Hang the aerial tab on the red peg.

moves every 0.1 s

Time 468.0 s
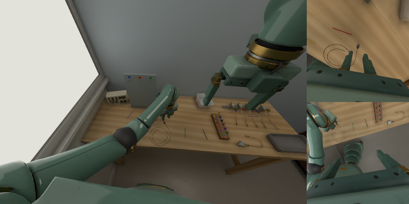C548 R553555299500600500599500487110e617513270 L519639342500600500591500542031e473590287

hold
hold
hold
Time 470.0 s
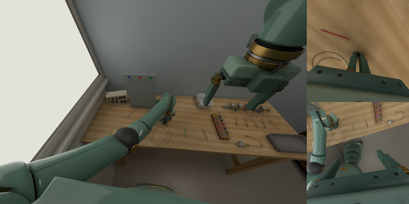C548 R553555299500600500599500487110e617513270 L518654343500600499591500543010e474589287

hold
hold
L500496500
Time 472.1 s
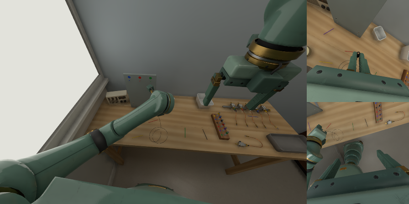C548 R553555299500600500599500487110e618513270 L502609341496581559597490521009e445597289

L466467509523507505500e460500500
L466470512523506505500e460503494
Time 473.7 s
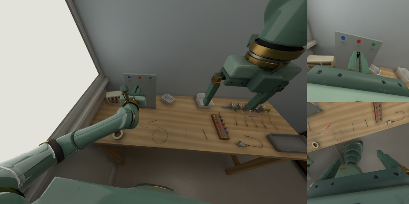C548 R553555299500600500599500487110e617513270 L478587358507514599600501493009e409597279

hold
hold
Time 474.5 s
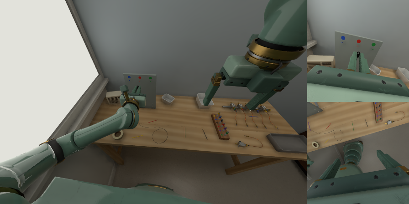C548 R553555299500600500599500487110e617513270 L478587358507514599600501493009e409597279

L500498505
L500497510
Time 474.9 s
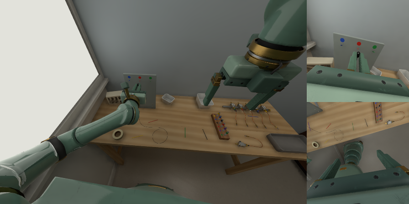C548 R553555299500600500599500487110e617513270 L478587364507514599600501493009e409596281

L501499517500500499500
L501501514
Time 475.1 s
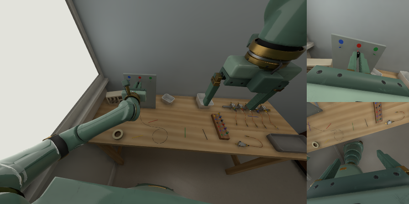C548 R553555299500600500599500487110e617513270 L479587367507514599600500493009e411596283

L500502510
L500502507e500496504
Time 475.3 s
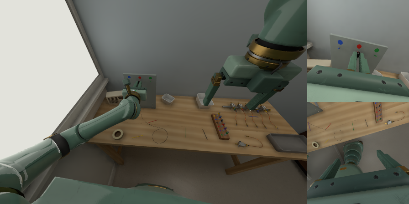C548 R553555299500600500599500487110e617513270 L479587369507514599600500493009e411595284

hold
L500500501
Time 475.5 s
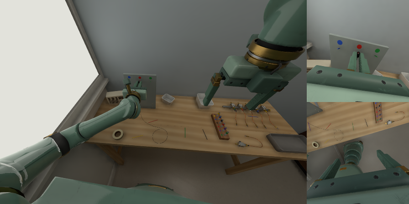C548 R553555299500600500599500487110e617513270 L479588370507514599600500493009e411595285

hold
hold
hold
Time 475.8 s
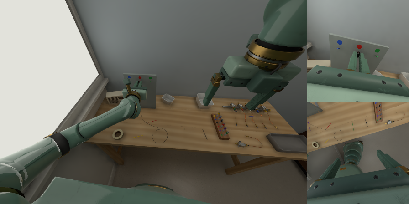C548 R553555299500600500599500487110e617513270 L479588370507514599600500493009e411595285

hold
hold
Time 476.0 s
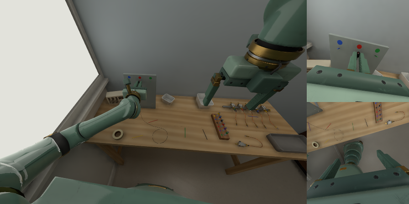C548 R553555299500600500599500487110e617513270 L479588370507514599600500493009e411595285

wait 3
L500500501
L500501502
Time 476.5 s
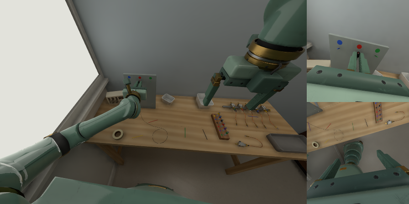C548 R553555299500600500599500487110e617513270 L479588370507514599600500493009e411595285

L500501502
L500501502
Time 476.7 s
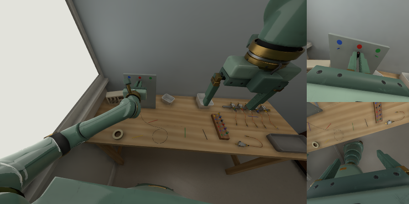C548 R553555299500600500599500487110e617513270 L479588371507514599600500493009e411595285

L500501503
L501502504
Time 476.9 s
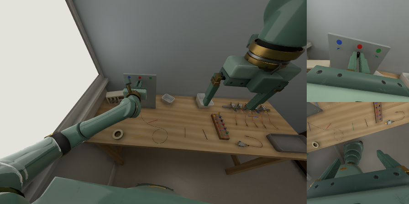C548 R553555299500600500599500487110e617513270 L479589372507514599600500493009e412595285

L501502505
L500502505
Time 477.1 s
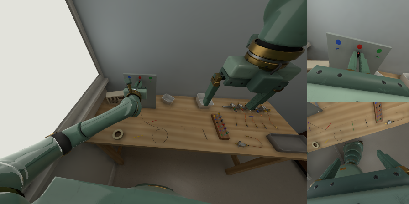C548 R553555299500600500599500487110e617513270 L479589373507514599600500493009e412595285

L500502505
L500502504
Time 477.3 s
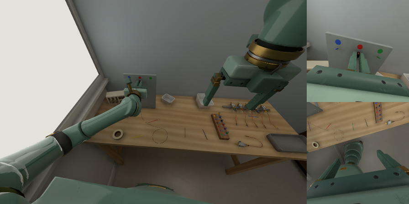C548 R553555299500600500599500487110e617513270 L479590374507514599600500493009e413594286

L500502503
hold
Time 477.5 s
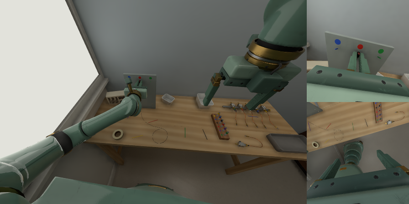C548 R553555299500600500599500487110e617513270 L479590375507514599600500493009e413594286

L500500501
hold
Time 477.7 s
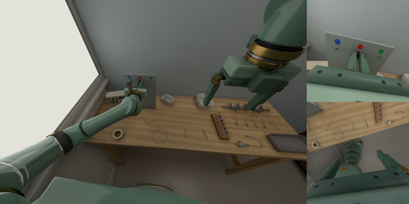C548 R553555299500600500599500487110e617513270 L479590375507514599600500493009e413594286

hold
hold
L500499499500500500522
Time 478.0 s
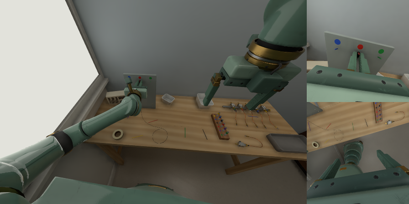C548 R553555299500600500599500487110e617513270 L479590375507514599600500493009e413594286

hold
hold
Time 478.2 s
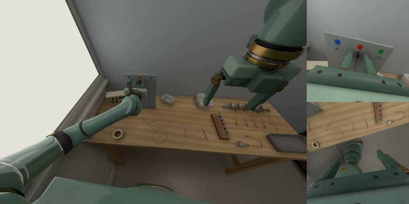C548 R553555299500600500599500487110e617513270 L479590375507514599600500493031e413594286

hold
L500499497
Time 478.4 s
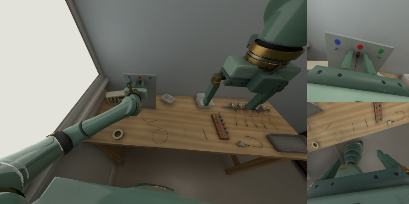C548 R553555299500600500599500487110e617513270 L479590375507514599600500493031e413594286

L500497493
L500493486500500500513
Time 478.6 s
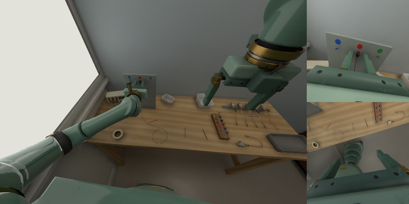C548 R553555299500600500599500487110e617513270 L479590373507514599600500493031e413595285

L501488476
L506484468500500500535
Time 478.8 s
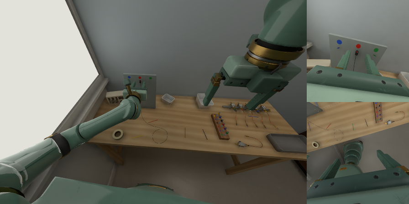C548 R553555299500600500599500487110e617513270 L479588369507514599600500493044e412595284

L512482464
L516484466500499500522e512507498
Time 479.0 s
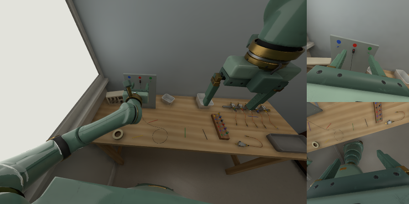C548 R553555299500600500599500487110e618513270 L483583359508514599600500492081e413597283

L516487473e515507500
L511491483501500500500
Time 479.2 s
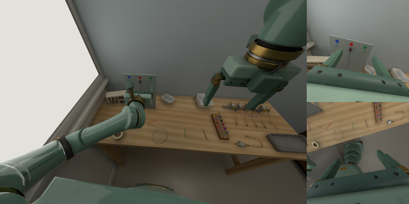C548 R553555299500600500599500487110e617513270 L486581354507514599600500493088e416598283

L505496492
L501498498
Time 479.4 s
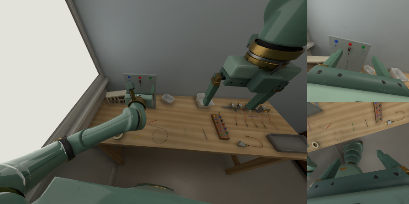C548 R553555299500600500599500487110e617513270 L486580353507513599600500493088e417599282

hold
hold
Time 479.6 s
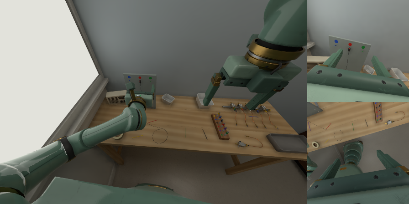C548 R553555299500600500599500487110e618513270 L486580353507513599600500493088e417599282

hold
hold
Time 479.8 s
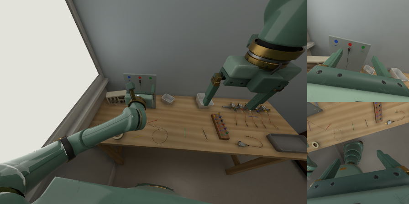C548 R553555299500600500599500487110e617513270 L486580353507513599600500493088e417599282

hold
hold
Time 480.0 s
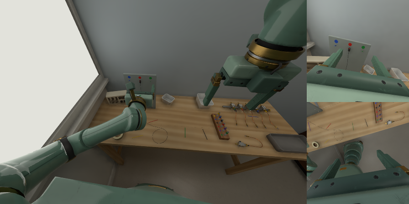C548 R553555299500600500599500487110e617513270 L486580353507513599600500493088e417599282

hold
hold
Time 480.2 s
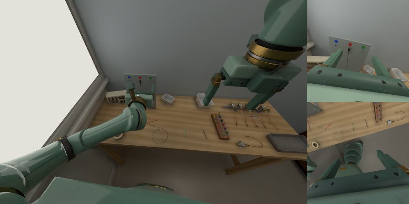C548 R553555299500600500599500487110e617513270 L486580353507513599600500493088e417599282

done
